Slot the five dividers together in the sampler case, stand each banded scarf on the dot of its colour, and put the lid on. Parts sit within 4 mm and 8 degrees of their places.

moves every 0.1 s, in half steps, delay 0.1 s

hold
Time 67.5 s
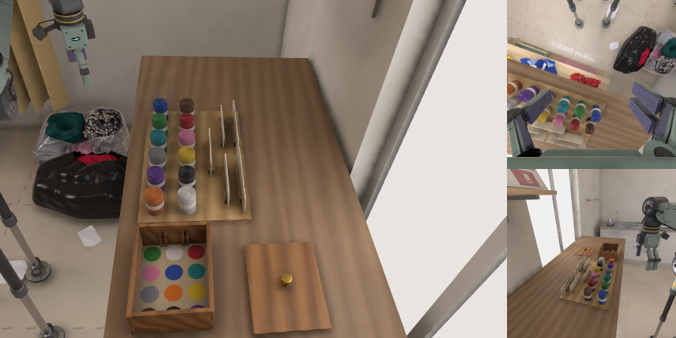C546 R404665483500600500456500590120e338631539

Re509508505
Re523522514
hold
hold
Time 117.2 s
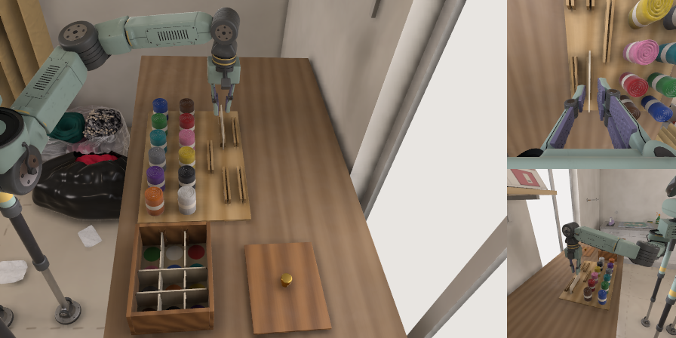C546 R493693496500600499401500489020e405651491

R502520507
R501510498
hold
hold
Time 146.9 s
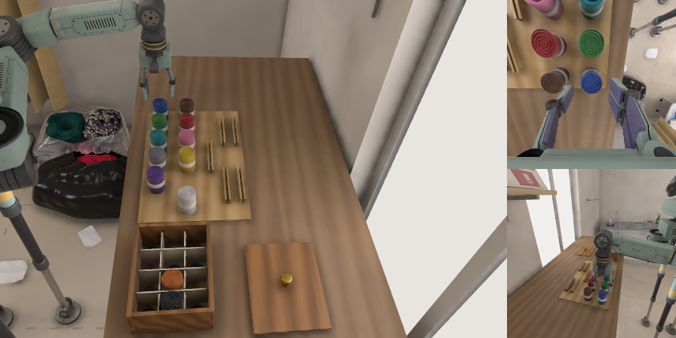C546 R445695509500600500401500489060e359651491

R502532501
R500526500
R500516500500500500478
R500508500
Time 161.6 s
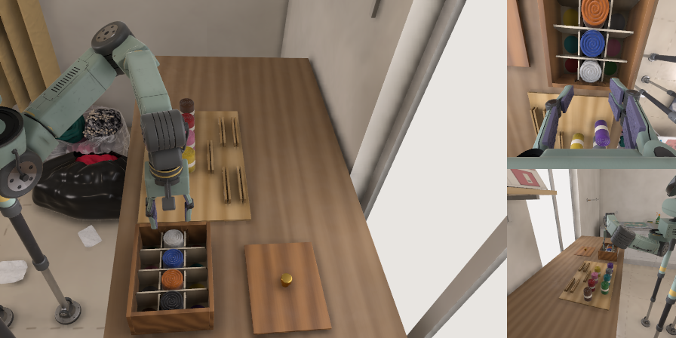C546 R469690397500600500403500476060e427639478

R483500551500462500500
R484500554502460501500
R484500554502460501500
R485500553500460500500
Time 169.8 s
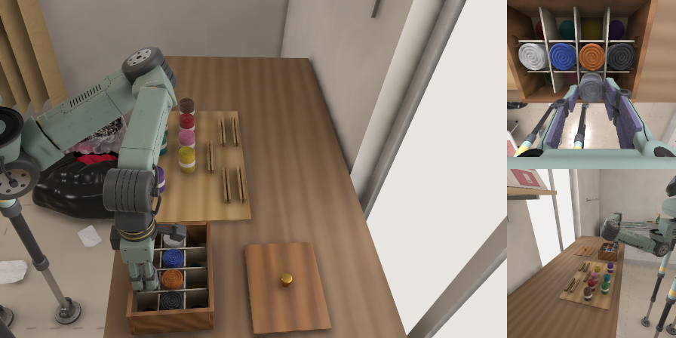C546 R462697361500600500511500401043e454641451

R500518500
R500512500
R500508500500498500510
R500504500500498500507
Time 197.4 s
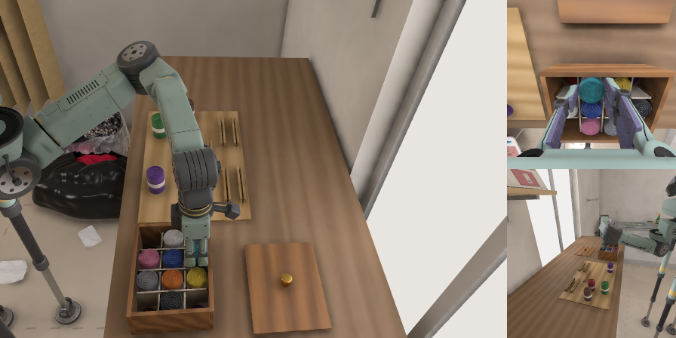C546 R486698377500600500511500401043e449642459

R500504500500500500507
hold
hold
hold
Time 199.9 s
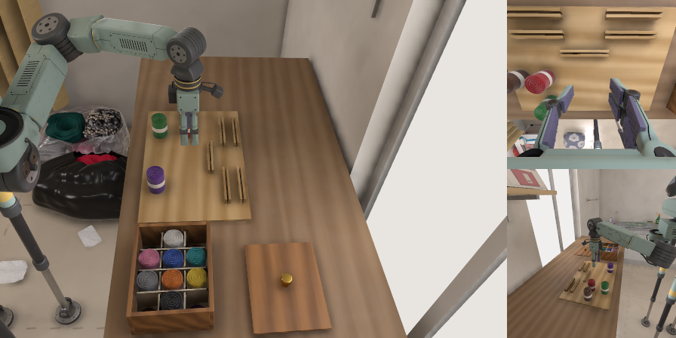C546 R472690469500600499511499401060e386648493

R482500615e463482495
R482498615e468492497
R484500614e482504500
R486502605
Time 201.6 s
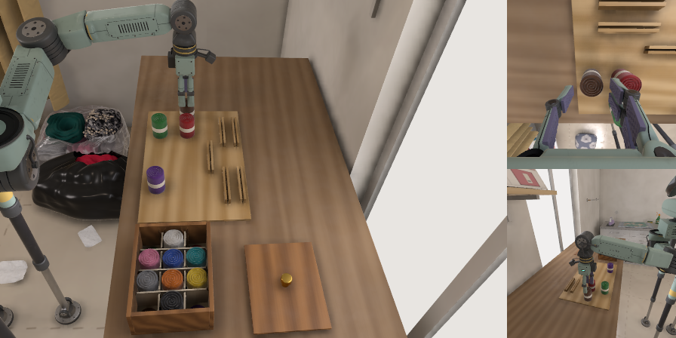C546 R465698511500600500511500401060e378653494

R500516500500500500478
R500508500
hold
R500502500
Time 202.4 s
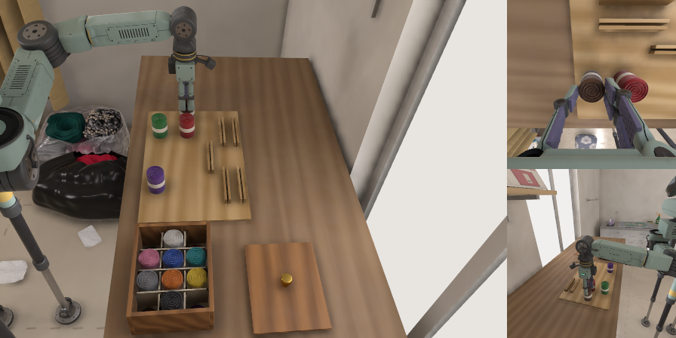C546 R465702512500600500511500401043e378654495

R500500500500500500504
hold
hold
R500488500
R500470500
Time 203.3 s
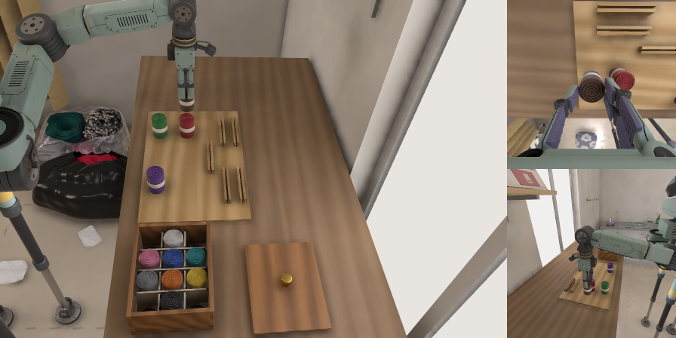C546 R465685510500600500511500401043e379646493

R499430445
R500452422
R499478401
R498492389
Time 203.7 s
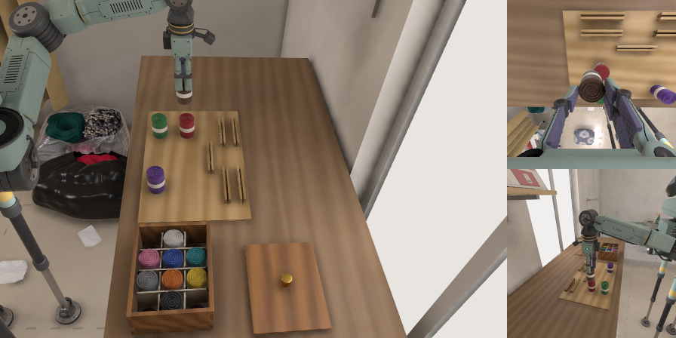C546 R465675495500600501511501401043e379639490

R498500384
R498502384
R499502385e516498500
R499500385e526498500
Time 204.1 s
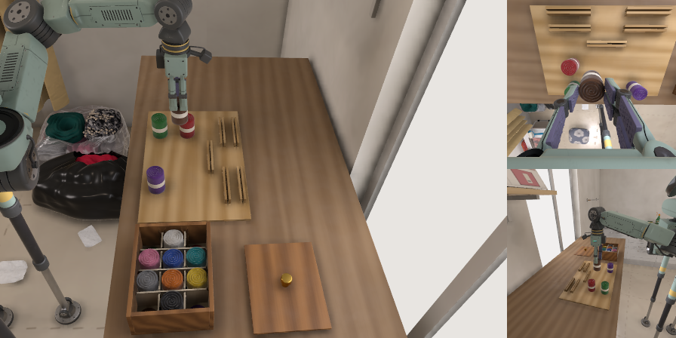C546 R465674471500600501511501401043e379636489

R499502385e534502502
R501502383e541496498
R499502385e552504499
R501500383e564506498
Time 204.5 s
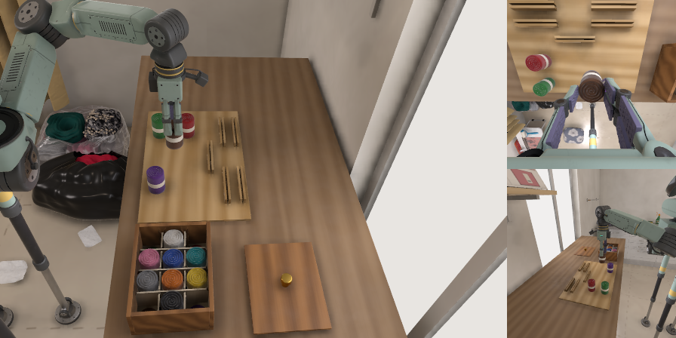C546 R464675447500600501511501401043e387636489

R499500382e566492490
R499500385
R499500385e572480476
R499500385e584492474
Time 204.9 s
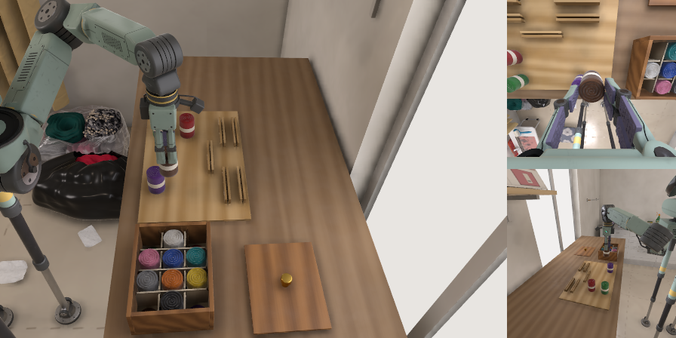C546 R464675423500600501511501401043e401632485

R501502383e596502468
R501502386e597500461
R500500388e599500452
R499500385e603502442
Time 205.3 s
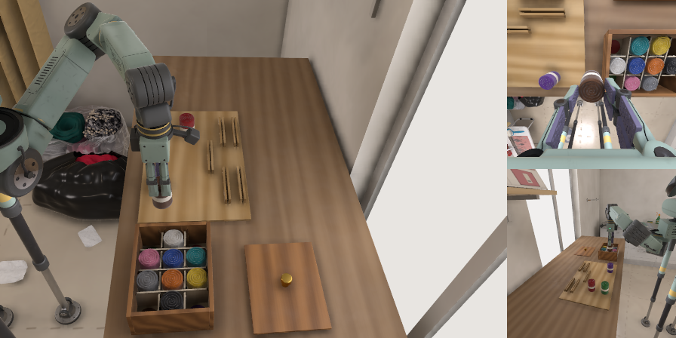C546 R464675399500600501511501401043e422631476

R499500385e607512433
R499500385e599506424
R499500385e593508416
R498500387e577498410
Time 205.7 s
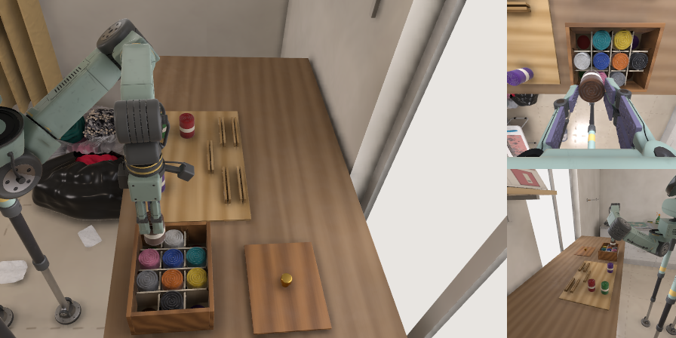C546 R464675375500600501511501401043e443633460

R498500389e571504405
R500502396e565510406
R500512412e550510422
R501522436
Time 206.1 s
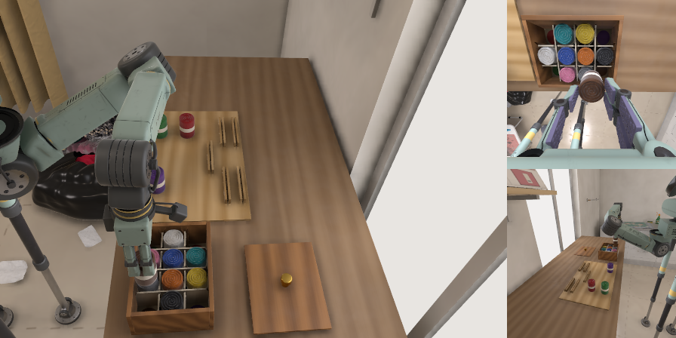C546 R463676353500600501511501401043e456633441

R500526466
R502524488
hold
hold
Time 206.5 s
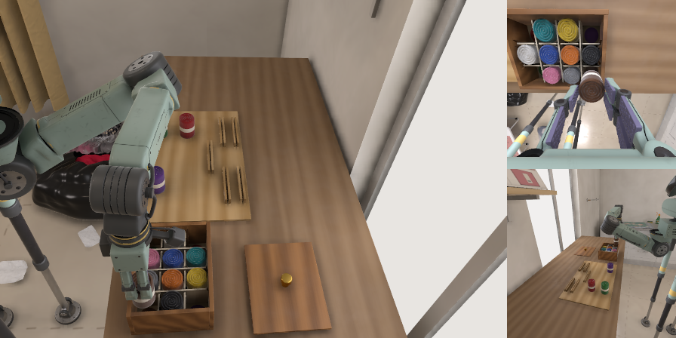C546 R463680348500600500511500401043e458634437

R499500502
hold
hold
R500504500
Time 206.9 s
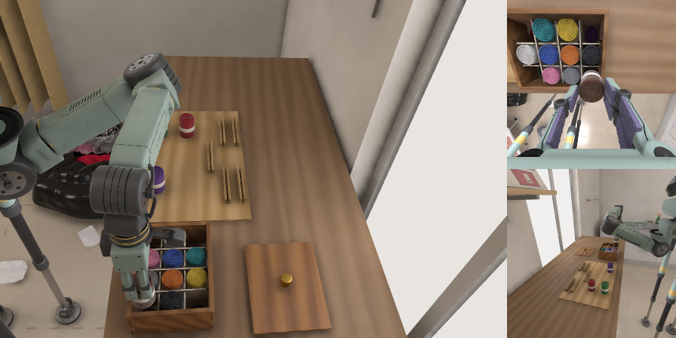C546 R463680349500600500511500401043e458634438

R500512500
R500524500
R502534501
R502540501
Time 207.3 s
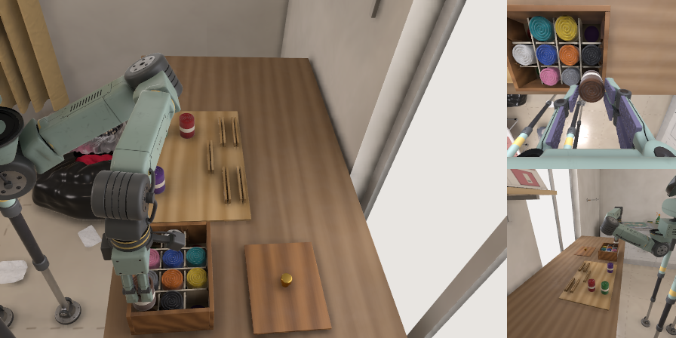C546 R463685349500600500511500401043e459636438

R500540500
R500538500
R498532499
R499526502
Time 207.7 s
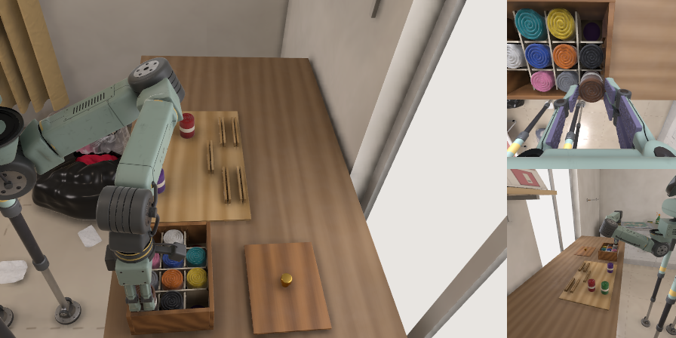C546 R463693349500600500511500401043e460639439

R500520500
R500512500
R500508500500500500510
R500504500500500500507
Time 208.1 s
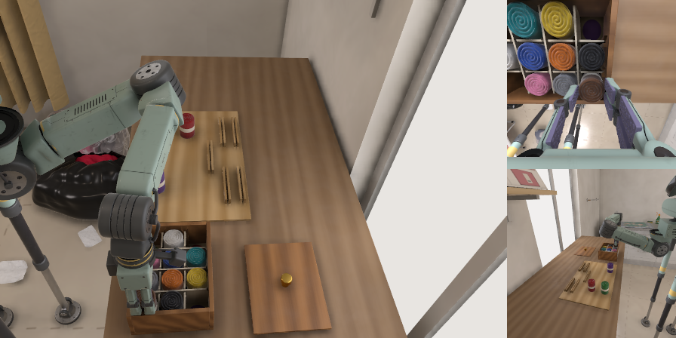C546 R463696349500600500511500401044e460640439

hold
hold
hold
hold
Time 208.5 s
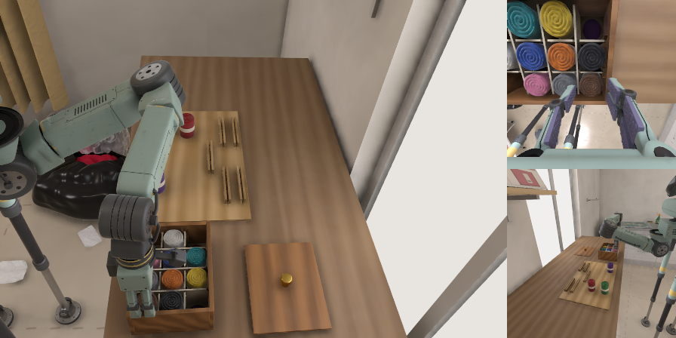C546 R463696349500600500511500401050e460640439

hold
hold
R500486503500500500510
R500474510e495498509
R496470539
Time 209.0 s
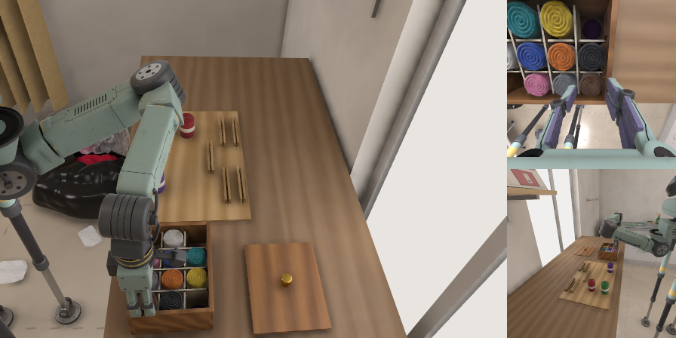C546 R463694349500600500511500401052e460640440

R491474570
R489486595
R487496609
R488500615e437532601
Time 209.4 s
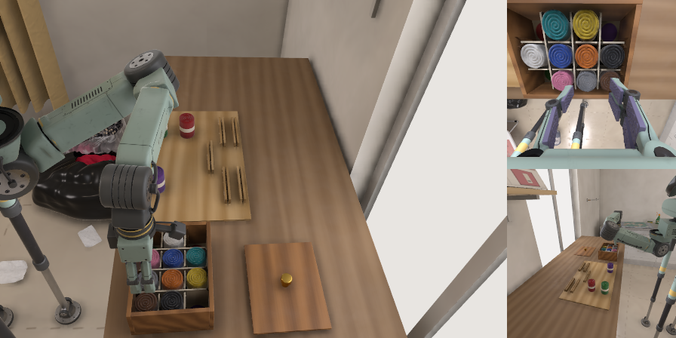C546 R461690364500600500511499401060e451642457

R488500618
R488500618
R488500615e397506586
R486500613e389502577
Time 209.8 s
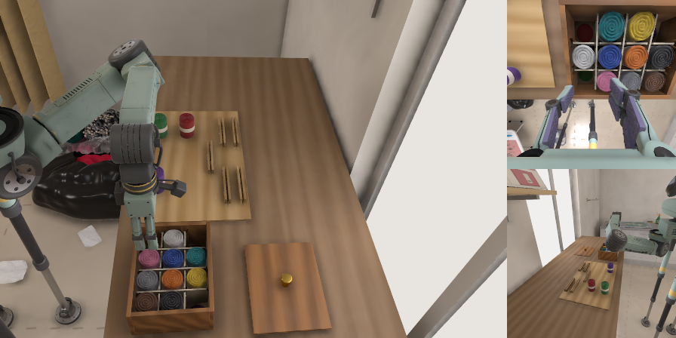C546 R459690386500600499511499401060e439648473

R487500616e377492567
R488502615e377502557
R488500615e375498544
R488500612e381502534
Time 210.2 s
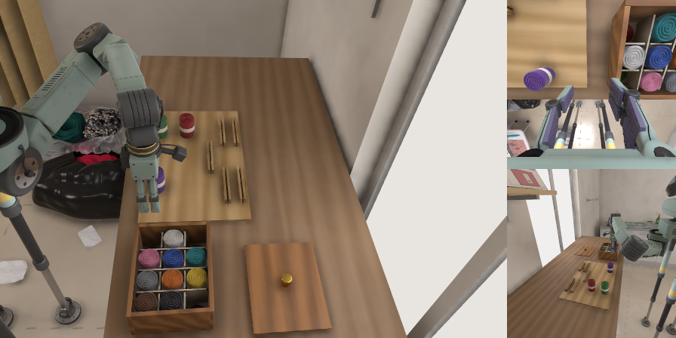C546 R456690413500600499511499401060e407648490

R489500608e385490519
R490506590e409500513
R492510569e438512509
R497516541e465508505
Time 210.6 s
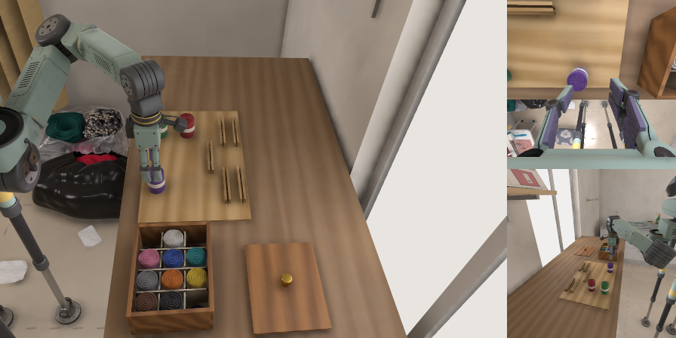C546 R454691434500600499511499401060e387649494

R499520520e480496499
R500514503e491490498
Re498496499
R500500500
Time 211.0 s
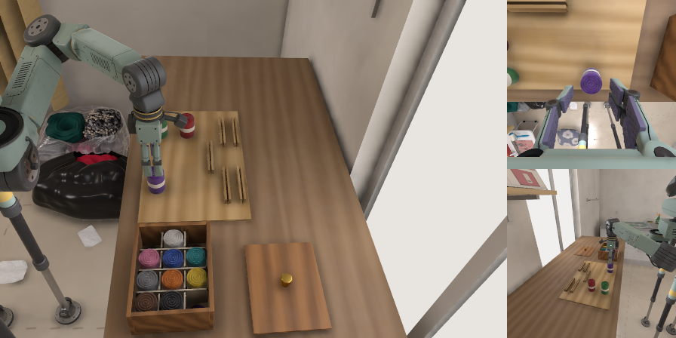C546 R454694438500600500511500401060e384649493

hold
hold
R500510500
R499522502
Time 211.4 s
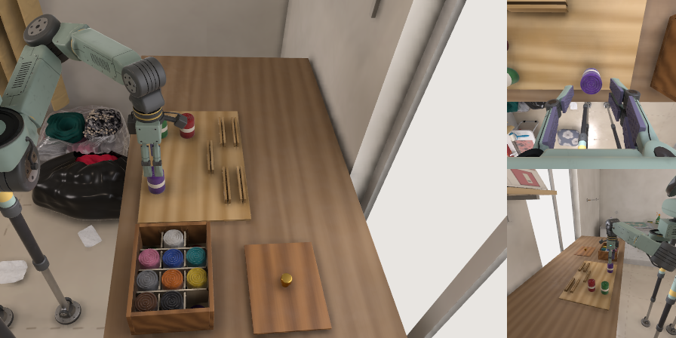C546 R454695438500600500511500401060e384649494

R499530502
R499530502
R500524500
R500514500500502500478
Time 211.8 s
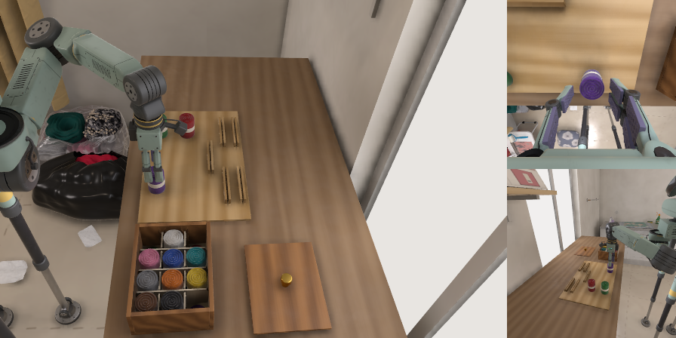C546 R453700438500600500511500401060e384652494

R500508500
hold
hold
hold
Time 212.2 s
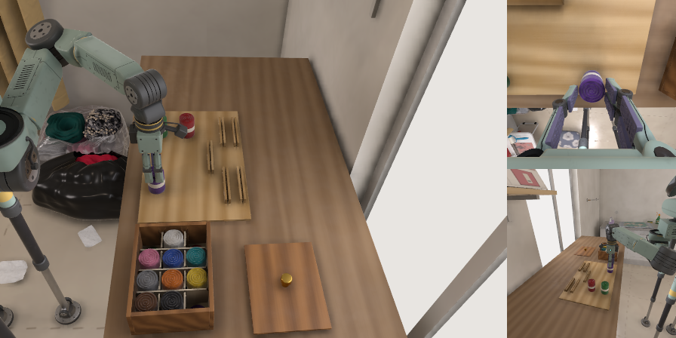C546 R453702438500600500510500401043e384652494

R500500500
hold
R500498500500500500493
R500486500500500500504
R500470500
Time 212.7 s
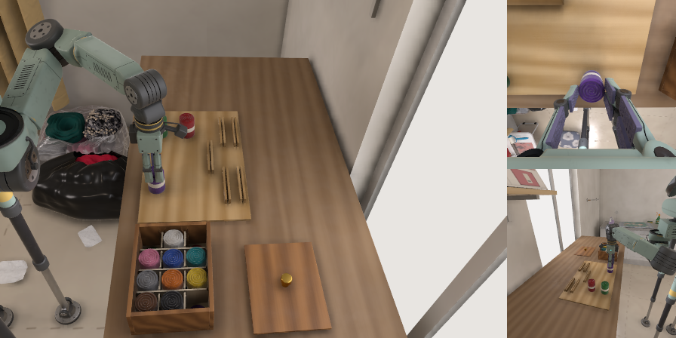C546 R453701438500600500510500401043e384652494

R500442500
R501416496
R506406484
R513412469
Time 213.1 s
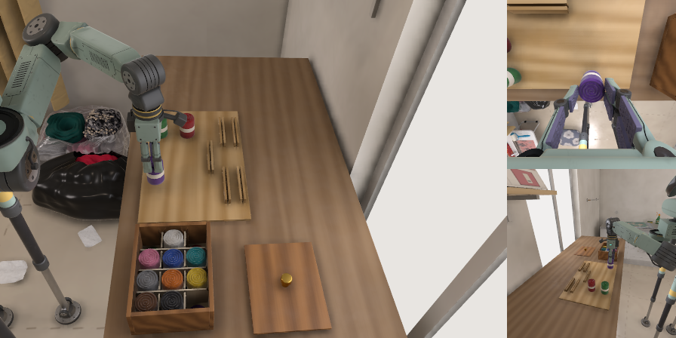C546 R454687437500600500510500401043e385644492

R525432445
R533456423
R539480403e589454465
R543494395e612482465
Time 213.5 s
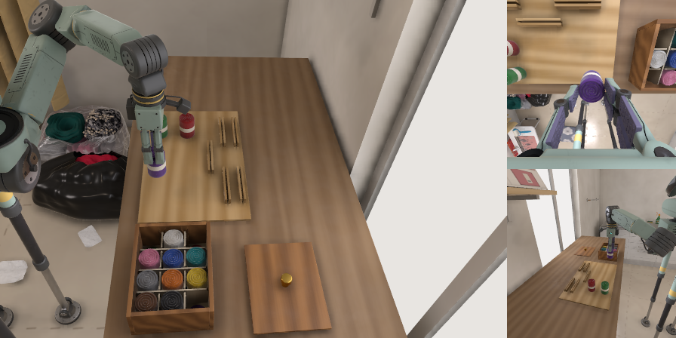C546 R458675427500600500510500401043e394635487

R544500391e620492459
R544502394e621504452
R544500394e614504444
R544500394e613512436
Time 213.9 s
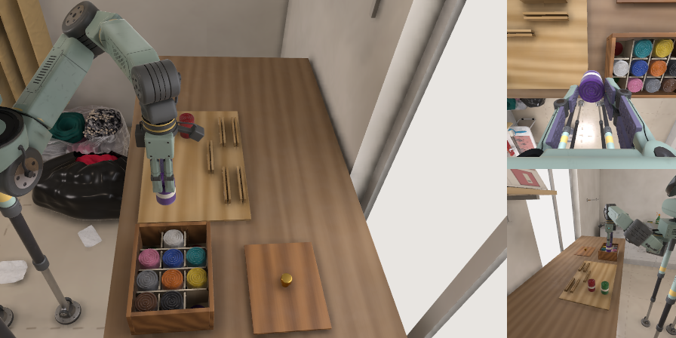C546 R468675402499600501510501401043e425632475

R544500394e601504425
R545502389e592498418
R545502389e591510412
R544502394e583514410
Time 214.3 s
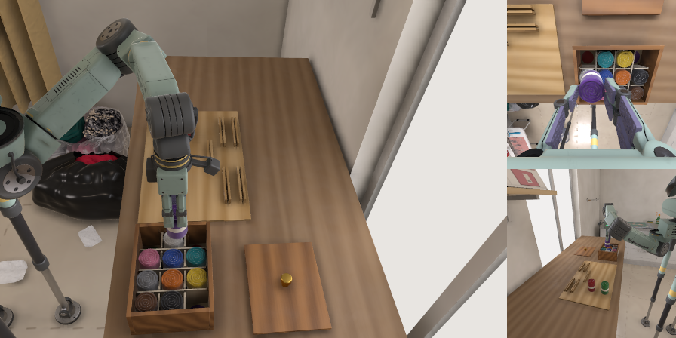C546 R477675379499600501510501401043e445633458

R544502394e565502406
R543502398e551494407
R536512416e538500423
R527524439e529508446
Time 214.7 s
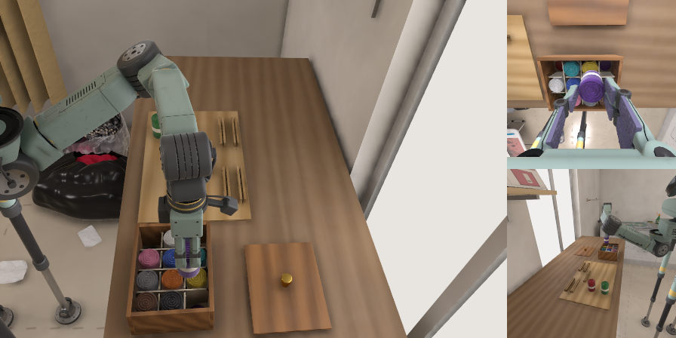C546 R486675358499600501510501401043e457633439

R517528467
R507524488
R501514498
hold
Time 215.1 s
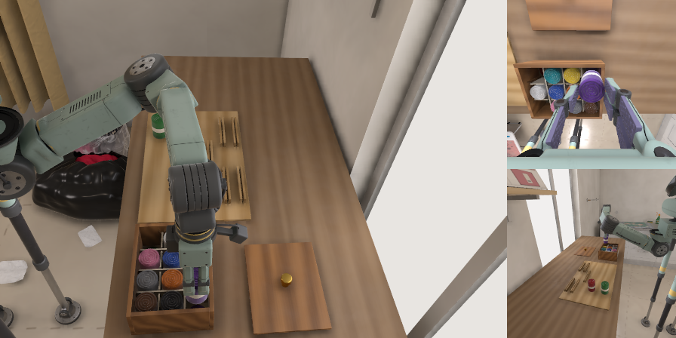C546 R488680351500600500510500401043e459635435

hold
R500506503500498500500
R500514503
R500524503
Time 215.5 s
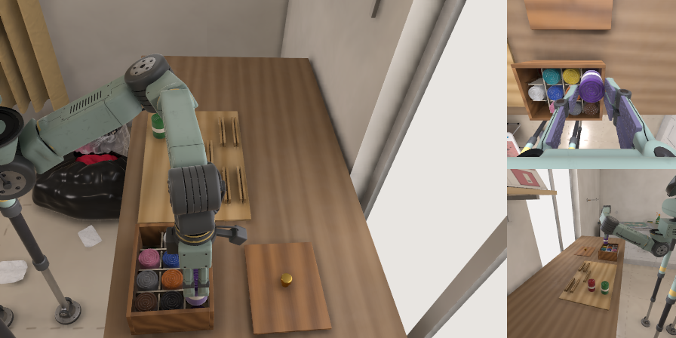C546 R488682352500600500511500401043e459635436

R500534500
R500540500
R500542500
R500538500
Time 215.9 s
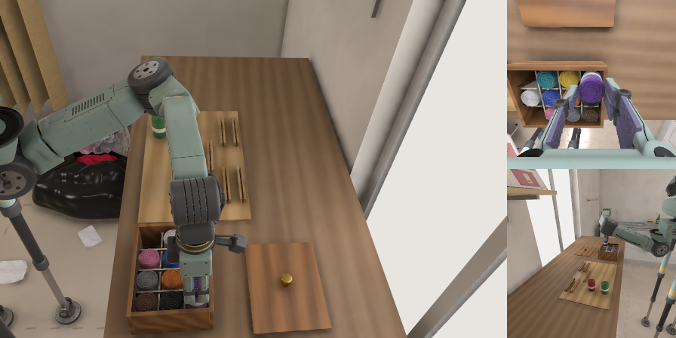C546 R488689352500600500511500401043e460638437

R500532500
R500526500
R499520502
R500512500
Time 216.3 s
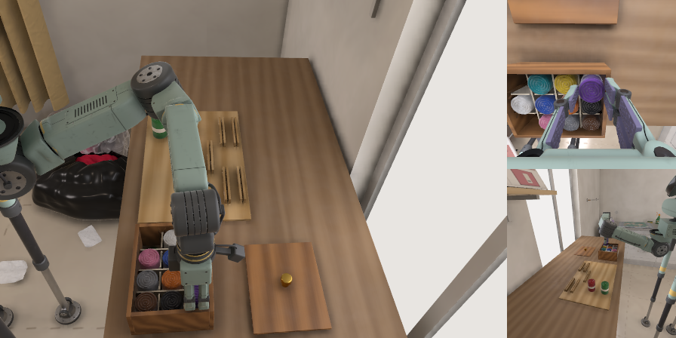C546 R488695352500600500511500401043e461641438

R500508500500500500510
R500504500500500500507
hold
hold
